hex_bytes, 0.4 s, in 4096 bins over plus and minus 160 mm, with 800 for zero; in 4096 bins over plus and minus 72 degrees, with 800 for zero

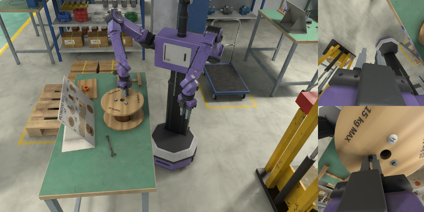R -189 956 1208, 0 100 0, -48 0 -88, 12. L 174 867 931, 0 100 0, -66 0 75, 28. Base. Camera 1981, 2 66 75, 100 -3 0

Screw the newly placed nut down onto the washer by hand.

8018018008097F5D58FFB800800800800800800B2E800800800
